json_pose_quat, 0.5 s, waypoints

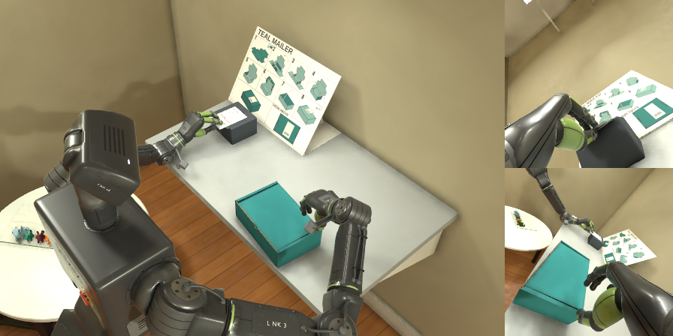R 535 -95 940, 5 21 -98, 23 95 21, 42, tips 15 19 124, 23 75 125, 6 75 125, -10 40 66, -21 39 59. L 627 465 879, 95 -7 -31, -31 3 -95, 0, tips 16 -40 124, 24 -52 126, 6 -52 125, -10 -42 56, -22 -42 51. Base. Camera -168 -710 2047, 45 55 -70, 77 -64 -1
{"right": {"position": [0.535, -0.095, 0.940], "rotation": [0.015, 0.120, 0.987, 0.107], "gripper": 0.042, "thumb": [0.015, 0.019, 0.124], "index": [0.023, 0.075, 0.125], "middle": [0.006, 0.075, 0.125], "ring": [-0.010, 0.040, 0.066], "little": [-0.021, 0.039, 0.059]}, "left": {"position": [0.627, 0.465, 0.879], "rotation": [0.402, -0.549, 0.593, -0.429], "gripper": 0.000, "thumb": [0.016, -0.040, 0.124], "index": [0.024, -0.052, 0.126], "middle": [0.006, -0.052, 0.125], "ring": [-0.010, -0.042, 0.056], "little": [-0.022, -0.042, 0.051]}, "base": [0.000, 0.000, 0.000]}

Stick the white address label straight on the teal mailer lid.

{"right": {"position": [0.534, -0.093, 0.941], "gripper": 0.041, "thumb": [0.015, 0.018, 0.124], "index": [0.023, 0.076, 0.125], "little": [-0.022, 0.039, 0.059]}, "left": {"position": [0.608, 0.464, 0.928], "rotation": [0.403, -0.550, 0.594, -0.428], "thumb": [0.016, -0.050, 0.120], "index": [0.022, -0.044, 0.123], "middle": [0.006, -0.047, 0.122], "ring": [-0.011, -0.043, 0.056], "little": [-0.021, -0.041, 0.052]}, "base": [0.000, 0.000, 0.001]}
